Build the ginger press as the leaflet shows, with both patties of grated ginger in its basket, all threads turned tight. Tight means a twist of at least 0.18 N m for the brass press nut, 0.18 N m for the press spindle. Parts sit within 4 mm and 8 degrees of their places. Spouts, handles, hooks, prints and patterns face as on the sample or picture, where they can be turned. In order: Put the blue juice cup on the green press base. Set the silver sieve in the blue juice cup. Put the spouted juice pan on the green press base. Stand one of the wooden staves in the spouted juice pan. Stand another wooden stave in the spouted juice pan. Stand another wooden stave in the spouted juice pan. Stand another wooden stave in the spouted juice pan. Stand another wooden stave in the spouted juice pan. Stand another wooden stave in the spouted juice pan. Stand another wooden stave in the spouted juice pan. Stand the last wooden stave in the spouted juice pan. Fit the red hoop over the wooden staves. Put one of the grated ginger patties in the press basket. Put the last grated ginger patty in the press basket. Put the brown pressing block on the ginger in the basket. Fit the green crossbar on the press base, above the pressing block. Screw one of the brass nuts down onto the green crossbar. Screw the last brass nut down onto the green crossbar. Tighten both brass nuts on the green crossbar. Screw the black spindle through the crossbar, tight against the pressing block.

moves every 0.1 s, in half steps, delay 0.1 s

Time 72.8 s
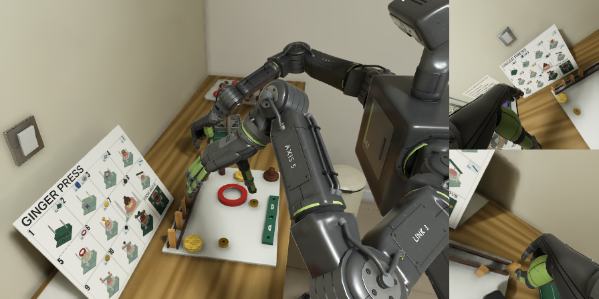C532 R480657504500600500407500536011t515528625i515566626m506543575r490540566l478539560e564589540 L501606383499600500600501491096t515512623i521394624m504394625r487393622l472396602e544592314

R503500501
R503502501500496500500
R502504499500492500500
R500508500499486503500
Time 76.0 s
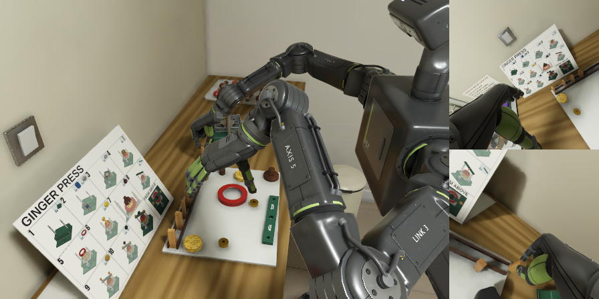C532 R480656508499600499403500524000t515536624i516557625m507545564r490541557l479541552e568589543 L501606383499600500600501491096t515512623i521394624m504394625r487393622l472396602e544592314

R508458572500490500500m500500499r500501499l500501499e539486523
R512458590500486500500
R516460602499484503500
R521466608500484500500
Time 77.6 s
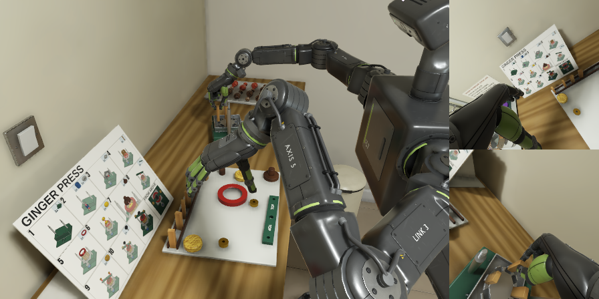C532 R491646562499600500400499493000t515536624i516557625m507545563r490542556l478542551e590591554 L501606383499600500600501491096t515512623i521394624m504394625r487393622l472396602e544592314

hold
Rt503513496r500501499
R502496495
hold
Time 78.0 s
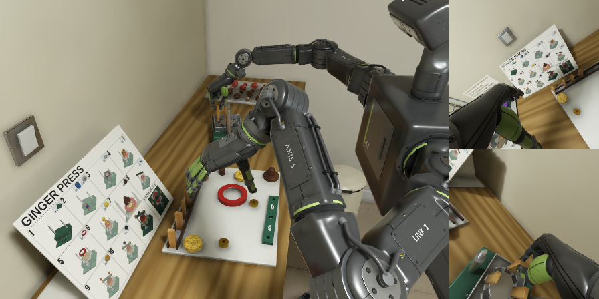C532 R491646562499600500400499493000t516536624i516557625m507545563r490543556l478542551e590591554 L501606383499600500600501491096t515512623i521394624m504394625r487393622l472396602e544592314

R503496496
hold
hold
R506498499
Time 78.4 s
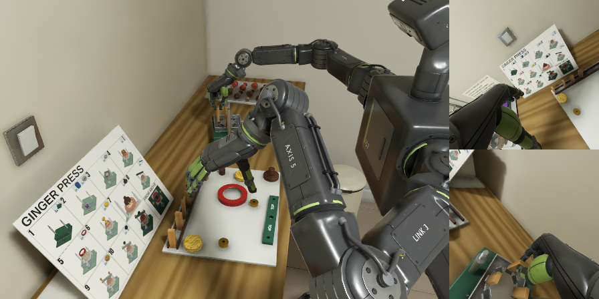C532 R491646562499600500400499493000t516536624i516557625m507545563r490543555l478542551e590591554 L501606383499600500600501491096t515512623i521394624m504394625r487393622l472396602e544592314

R509500500
R509504500
R504506500
R502510499
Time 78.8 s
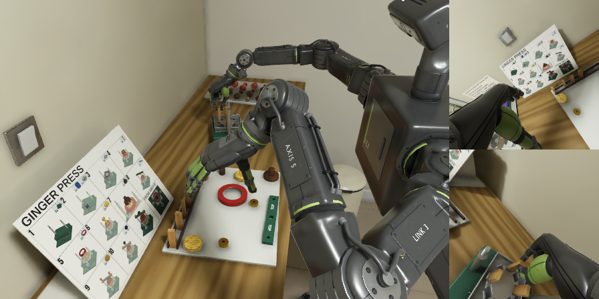C532 R493647562499600500400499493000t516536624i516557625m507545563r490543555l478542551e591591554 L501606383499600500600501491096t515512623i521394624m504394625r487393622l472396602e544592314

R501512497
R503512496501500502500
R503508496
R504504498
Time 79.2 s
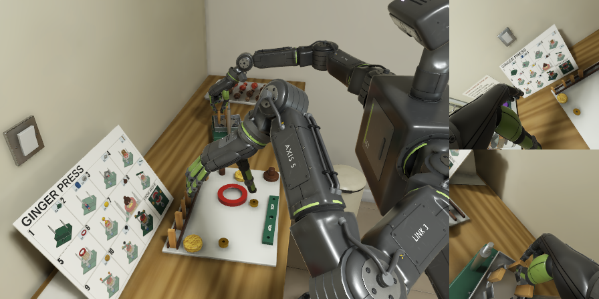C532 R492650562498600500400498493000t516536624i516557625m507545563r490543555l478542551e591592554 L501606383499600500600501491096t515512623i521394624m504394625r487393622l472396602e544592314

hold
hold
hold
R501496497t501507498i501493498
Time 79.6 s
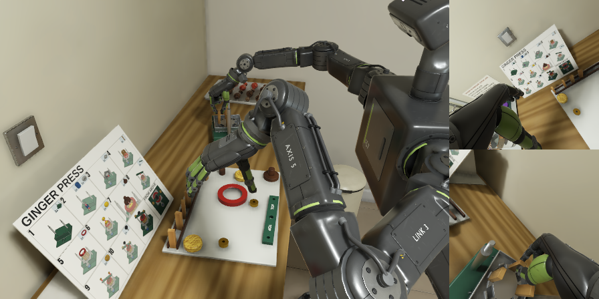C532 R493650562498600500400498493000t516536624i516557625m507545563r490543555l478542551e591592554 L501606383499600500600501491096t515512623i521394624m504394625r487393622l472396602e544592314

R501494497t499500500i500499500
Rt500498500i500502500
Rt500496500i499504500
Rt500495500i499506500m500500502r500499502l500499501
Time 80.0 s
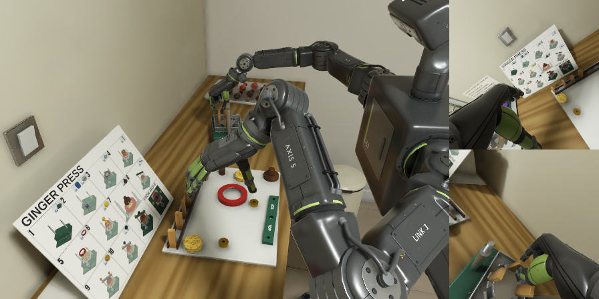C532 R492650562498600500400498493004t516533624i516559625m507545563r490543555l478542551e591592554 L501606383499600500600501491096t515512623i521394624m504394625r487393622l472396602e544592314

Rt499495500i499506500m500499505r500498506l501498505
Ri500503500m500499504r500499504l500499504
Rt500499500m499499507r500497504l501498504
R504492498t500499500i500501500m499501504r500499505l500499504
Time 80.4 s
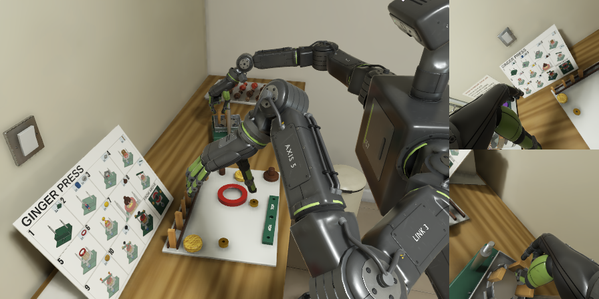C532 R492650562498600500400498493010t515529624i515564626m507544568r490541560l478540555e591592554 L501606383499600500600501491096t515512623i521394624m504394625r487393622l472396602e544592314

R504482498m499501504l501499504
R500472496m500500502l500500503
R495462489m500500502r500500502
R488460472500498500500m500500502l500500501
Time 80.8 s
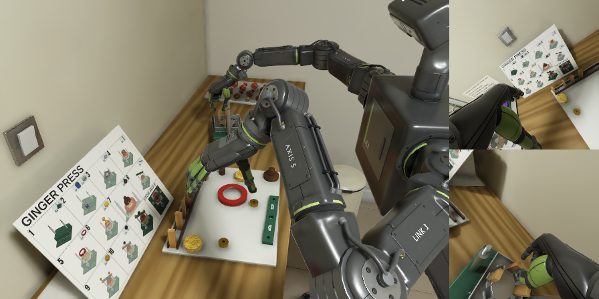C532 R492645562498600500400498493012t515528624i515566626m506544572r490540565l478539559e591591554 L501606383499600500600501491096t515512623i521394624m504394625r487393622l472396602e544592314

R477470446m500500502r500500501
R467482422e470486490
R465492399e460482487
R465500388
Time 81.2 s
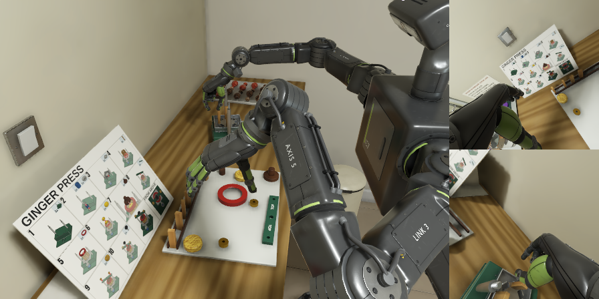C532 R485641546498600500400498492012t515528624i515566626m506544574r490540566l478539559e586588552 L501606383499600500600501491096t515512623i521394624m504394625r487393622l472396602e545592314

R471506380500498500500
R475508380
R477508379e446488473
R479510378499498498500e441484467
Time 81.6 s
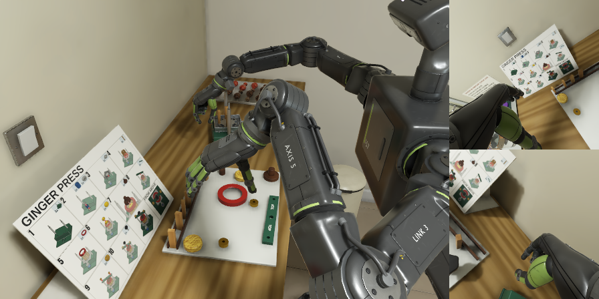C532 R479643520499600500400499491012t515528624i515566626m506544574r490540566l478539559e576586548 L501606383499600500600501491096t515512623i521394624m504394625r487393622l472396602e544592314

R482512377
R485514378
R487514377498498501500
R488514378e434496446
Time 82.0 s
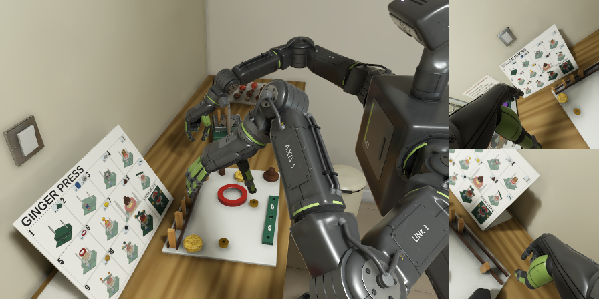C532 R475647493499600500401499490012t515528624i515566626m506544574r490540566l478539559e563585539 L501606383499600500600501491096t515512623i521394624m504394625r487393622l472396602e544592314

R489516378
R490514379500498500500
R490518379
R489518382e440512421
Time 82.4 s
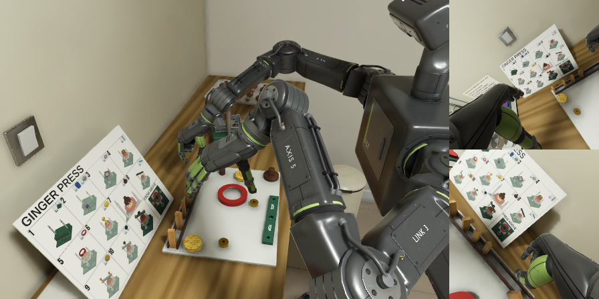C532 R473651466500600499401500489012t515528624i515566626m506544574r490540566l478539559e549586525 L501606383499600500600501491096t515512623i521394624m504394625r487393622l472396602e544592314

R491520386e448508419
R490518397498498501500e457510423
R491516417
R493510438501498502500
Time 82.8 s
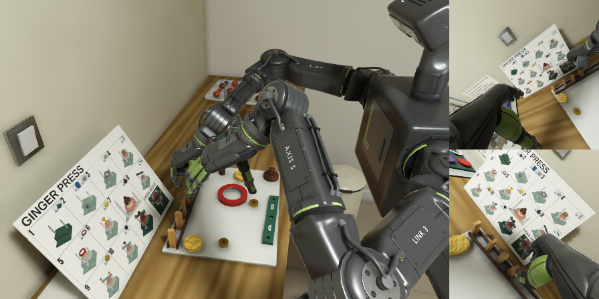C532 R471655443500600499401500488012t515528624i515566626m506544574r490540566l478539559e539588508 L501606383499600500600501491096t515512623i521394624m504394625r487393622l472396602e544592314

R496508462
R497502481
R502500495498500501500
R503498501
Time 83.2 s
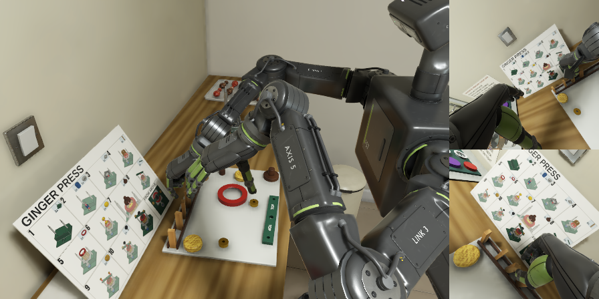C532 R470657437500600499401499487012t515528624i515566626m506544574r490540566l478539559e537590503 L501606383499600500600501491096t515512623i521394624m504394625r487393622l472396602e544592314

hold
hold
hold
hold
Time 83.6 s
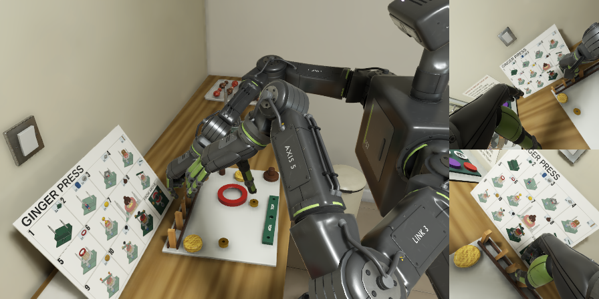C532 R470657437499600499401499487012t515528624i515566626m506544574r490540566l478539559e537590503 L501606383499600500600501491096t515512623i521394624m504394625r487393622l472396602e544592314

R503498505
R502498508
hold
hold
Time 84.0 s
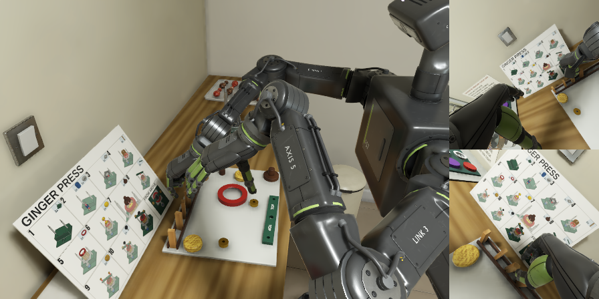C532 R470657438499600499401499487012t515528624i515566626m506544574r490540566l478539559e538590504 L501606383499600500600501491096t515512623i521394624m504394625r487393622l472396602e544592314

R503500501
R503504501500498500500
R504512500
R504522500500498500500
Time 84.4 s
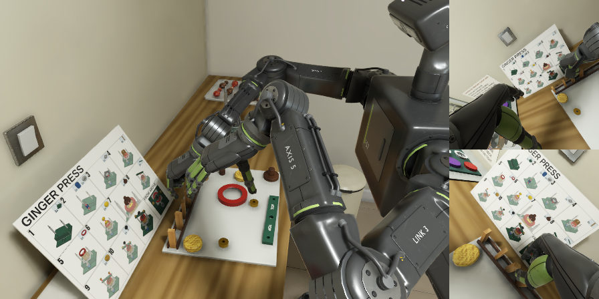C532 R470658438500600499401499486012t515528624i515566626m506544574r490540566l478539559e537591504 L501606383499600500600501491096t515512623i521394624m504394625r487393622l472396602e544592314

R503528501500498500500t500501500i500498500
R501524502t500505499i500495499
R503516501t500503500i500497500
R503508501t500505499i500495499
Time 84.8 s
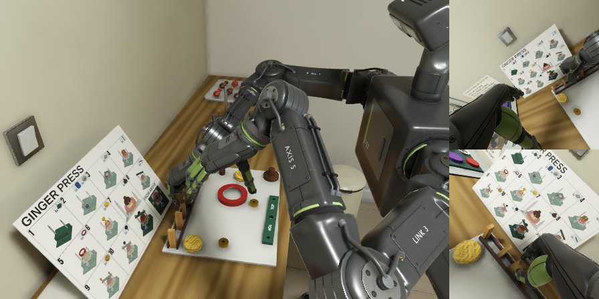C532 R470664438500600499401500485007t515531624i515562625m506544574r490540566l478539559e537594503 L501606383499600500600501491096t515512623i521394624m504394625r487393622l472396602e544592314

Rt500499500i500501500
Rt500504499i501495499m500500499r500500499
Rt499502501i500497501m500500501r499500500
Rt500503501m500500501r500500501
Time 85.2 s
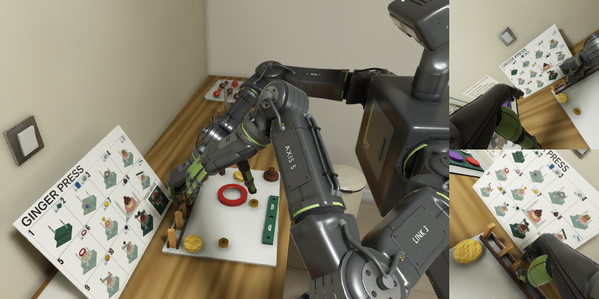C532 R470664438500600499401500485003t515534624i516559625m506544574r490540565l478539559e537594503 L501606383499600500600501491096t515512623i521394624m504394625r487393622l472396602e544592314

Rt500503501m500500501r500500501
Rt501502499i501497499m500500499
Rt501507497i502491496m500500497r500500498l501500498
Rt501512495i502486494r500500497
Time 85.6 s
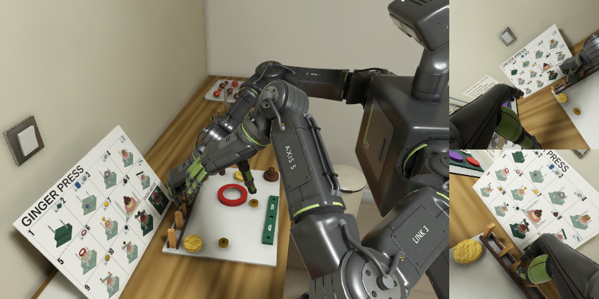C532 R470664438500600499401500485001t515535624i516557625m506544574r490540566l479539559e537594503 L501606383499600500600501491096t515512623i521394624m504394625r487393622l472396602e544592314

Rt501513495m500500497l501500497
Rt501514496m500500497r500500497
Rm500500497r500500497l501500497
Rm500500497r500500497
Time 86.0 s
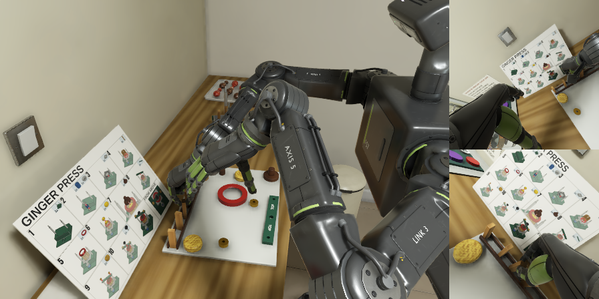C532 R470664438500600499401500485000t515535624i516556625m506544570r490540562l479539556e537594503 L501606383499600500600501491096t515512623i521394624m504394625r487393622l472396602e544592314

Ri502488496m500500497r500500497l500500498
R504496503m500500497r500500497l500500498
R504488503
R503478501m500500497r500501498l500501498e498486496
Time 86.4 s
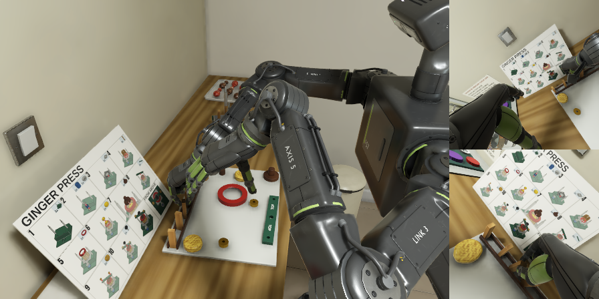C532 R470663438500600499401500485000t515536624i516557625m506544567r490540559l479539553e537594503 L501606383499600500600501491096t515512623i521394624m504394625r487393622l472396602e544592314

R506466504e501476502
R513462507
R530464523m500501498r499501499l500501499
R549464538
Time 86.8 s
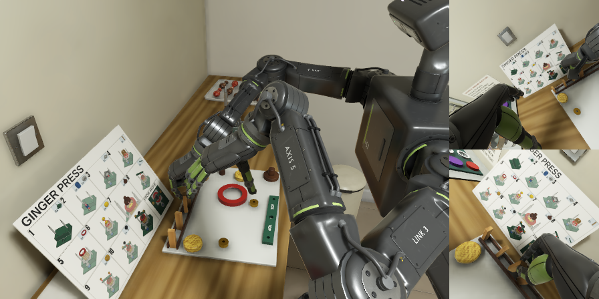C532 R473656440499600499401499485000t515536624i516557625m506544564r490541558l479540552e539589507 L501606382499600500600501491096t515512623i521394624m504394625r487393622l472396602e545592314

R565464557
R575464572500502500500m500500499r500501499l500501499
R578462584e562470587
R574462588499502498500
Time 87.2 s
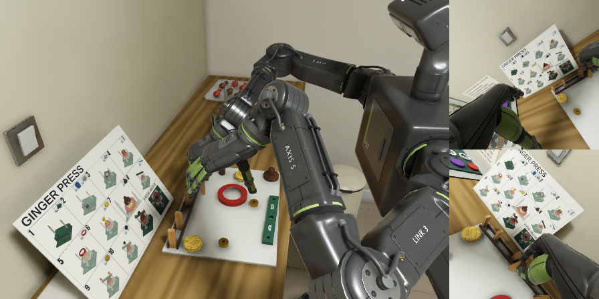C532 R488648455499600499401498486000t515536624i516557625m507545563r490542557l478542551e550583525 L501606383499600500600501491096t515512623i521394624m504394625r487393622l472396602e544592314

R570464594r500502499
R565466597501502497500
R558466601e594494571
R552466606e606496567
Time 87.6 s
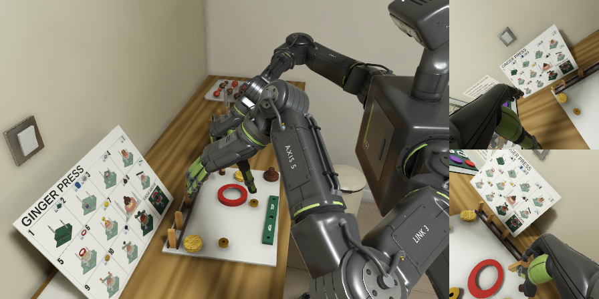C532 R501641476499600499401499488000t515536624i516557625m507545563r490543556l478542551e569581543 L501606383499600500600501491096t515512623i521394624m504394625r487393622l472396602e545592314

R546466609500502500500
R543468611
R536470612501502497500
R530474613501502497500
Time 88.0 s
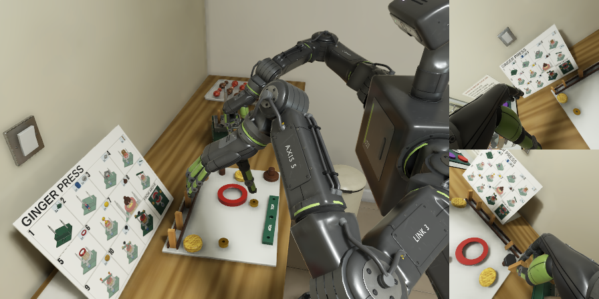C532 R510634501500600499401499489000t515536624i516557625m507545563r490543556l478542551e593585554 L502606383499600500600501491096t515512623i521394624m504394625r487393622l472396602e544592314

R524478613
R519480618500502500500
R515486618
R512492617502502499500
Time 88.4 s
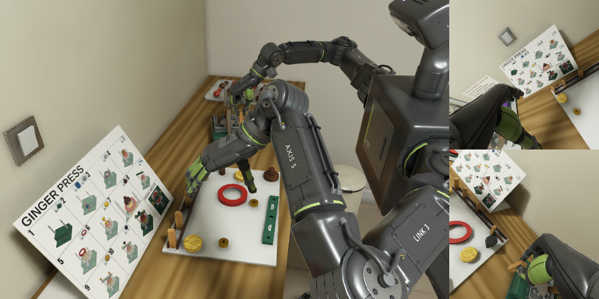C532 R514631527500600498400500491000t515536624i516557625m507545563r490543556l478542551e609591557 L501606383499600500600501491096t515512623i521394624m504394625r487393622l472396602e544592314

R508502617
R503510617503502501500
R499524608
R497538596
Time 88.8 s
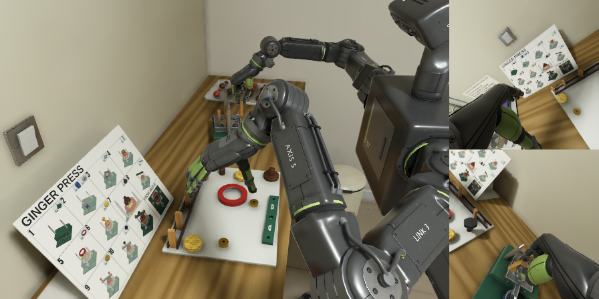C532 R515634552500600499400500492000t515536624i516557625m507545563r490543556l478542551e614593557 L501606383499600500600501491096t515512623i521394624m504394625r487393622l472396602e544592314

R493548571500502500500
R492548542
R494538519
R497522504503500501500
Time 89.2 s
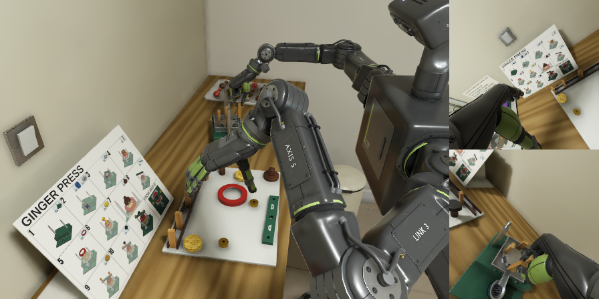C532 R513644564500600498400500493000t515536624i516557625m507545563r490543556l478542551e611593557 L501606383499600500600501491096t515512623i521394624m504394625r487393622l472396602e544592314

R501510497
hold
hold
hold
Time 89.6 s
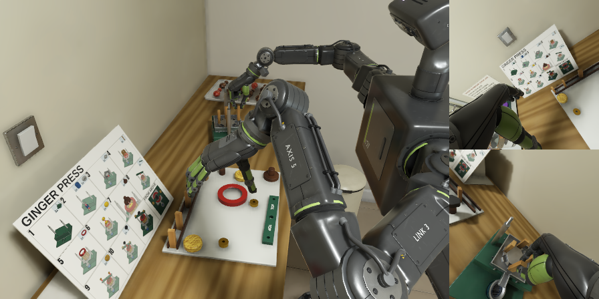C532 R513646564500600499400500493000t515536624i516557625m507545563r490543556l478542551e611593557 L501606383499600500600501491096t515512623i521394624m504394625r487393622l472396602e545592314

hold
R501496497
R499496494
hold
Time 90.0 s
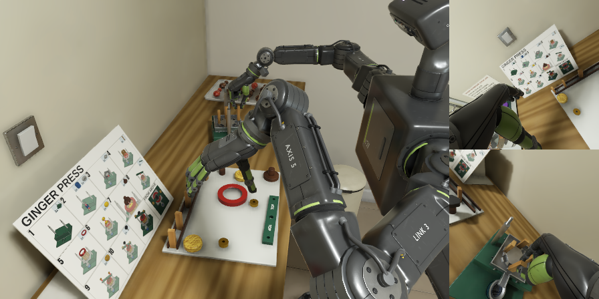C532 R512646564500600499400500493000t515536624i516557625m507545563r490543556l478542551e611593557 L501606383499600500600501491096t515512623i521394624m504394625r487393622l472396602e544592314

R502496495
hold
hold
R496500500502508504500
